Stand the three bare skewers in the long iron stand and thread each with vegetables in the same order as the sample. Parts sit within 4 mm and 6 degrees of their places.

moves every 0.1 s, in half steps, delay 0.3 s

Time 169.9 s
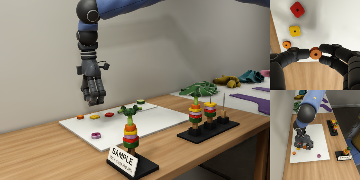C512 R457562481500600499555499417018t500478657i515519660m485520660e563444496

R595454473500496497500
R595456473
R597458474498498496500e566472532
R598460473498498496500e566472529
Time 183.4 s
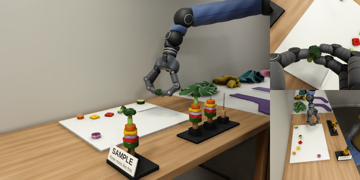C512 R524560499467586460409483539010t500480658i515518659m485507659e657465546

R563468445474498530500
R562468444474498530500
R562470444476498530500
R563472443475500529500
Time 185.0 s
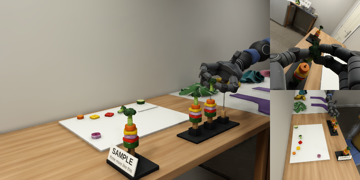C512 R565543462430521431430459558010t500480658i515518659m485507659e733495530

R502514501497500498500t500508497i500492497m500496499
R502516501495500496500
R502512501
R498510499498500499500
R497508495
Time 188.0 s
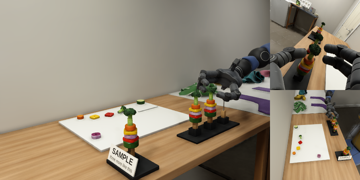C512 R567550464431520430429462559037t500469659i515529660m485529660e733495530

R482452542535490510500e493496505
R467462561549486513500i500501500
R453476572554482509500
R442488579556480506500
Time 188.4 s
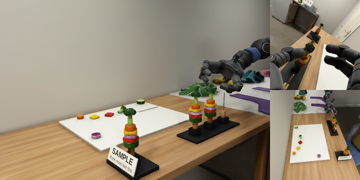C512 R570542472432525431429453553046t500465659i515534660m485533660e740496525

R437500580556480503500
R435508579554478499500
R434516578552476495500
R431520575551476494500e378450542
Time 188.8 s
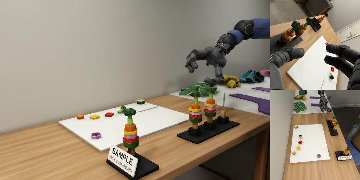C512 R559539489438547437429432519047t500464659i515534660m485534660e728491533

R432524574549474493500e374442533
R432526574547474492500e371442525
R430530572547472489500
R432534571546470487500
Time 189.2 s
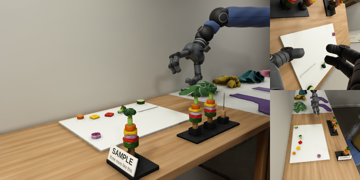C512 R545544508450569448428433481047t500464659i515534660m485534660e703482543

R431536568544468486500
R431538568542466485500
R432538566539466483500
R435540563538466481500
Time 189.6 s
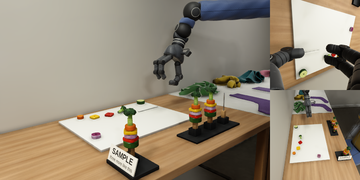C512 R531552525466587463433450445047t500464659i515534660m485534660e674470547

R437542560535464482500
R439544559533464480500e345472457
R444546552528472484500
R448544546521480486500
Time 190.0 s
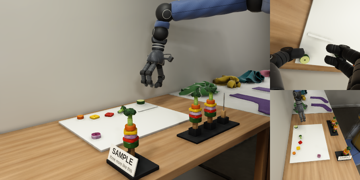C512 R516562541485597481447476419047t500464659i515534660m485534660e642461544

R467538532515490491500
R484530513
R498518503
hold
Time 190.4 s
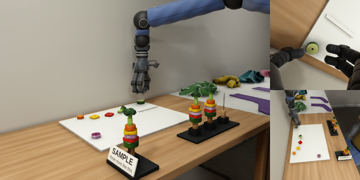C512 R505572553498600495463495407047t500464659i515534660m485534660e613457535

hold
hold
R498514496
R497530495
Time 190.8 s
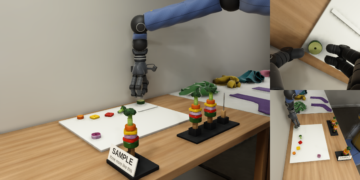C512 R504575554499600497463497407047t500464659i515534660m485534660e609459534

R498536496
R500532497
R501524498
R502516497e487510497
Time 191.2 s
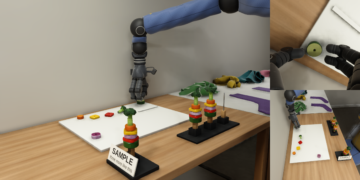C512 R503580554499600498463497407047t500464659i515534660m485534660e608461534

Re488504496
R501502496
Rt500500501
Rt500504501i500495500m500495500
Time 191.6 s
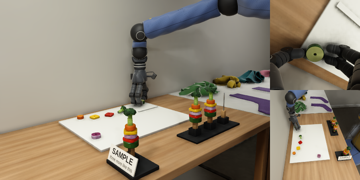C512 R503585554499600498463498407047t500464658i515534660m485534660e607464534

hold
Rm500495500
Rt500505500i500495500m500495500
Ri500495500m500495500
R501502496m500495500
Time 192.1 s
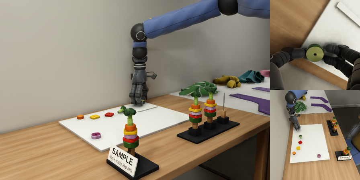C512 R503585554499600498463498407042t500466658i515531660m485531660e607464534

Rt500499501i500500501m500500501
Rt500502499i500498499m500498499
Rt500506498i500496498m500496498
Rt500508497i500494497m500494497
Ri500494498
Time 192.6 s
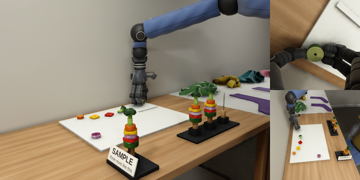C512 R503585554499600498463498407034t500469658i515526660m485526660e607464534

Rt500508498i500493498m500493498
hold
Ri500493498m500493498
Rt500508498
R501494496
R501484496
R508468486500496500500
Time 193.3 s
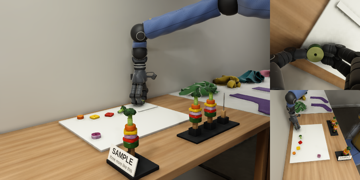C512 R503585554499600498463498407031t500472657i515525659m485525659e607464534

R522452472500492500500
R537442453500488500500
R548438436500482500500
R554442428498476499500
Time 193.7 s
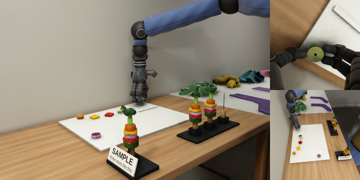C512 R504581552499600498465498406031t500472657i515525659m485525659e608462535

R555444426500474497500e545466505
R557446425500474497500e544464502
R557448425498476499500e546470503
R558450423497476498500e545476505
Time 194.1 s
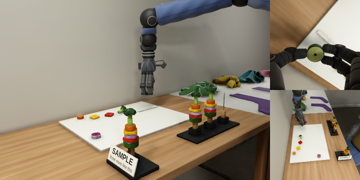C512 R515568538499600498479498402031t500472657i515525659m485525659e621455537

R561452423498474496500e543478503
R561454423500474497500e540478501
R561456423498474499500e538482500
R562456421497474498500e540484501
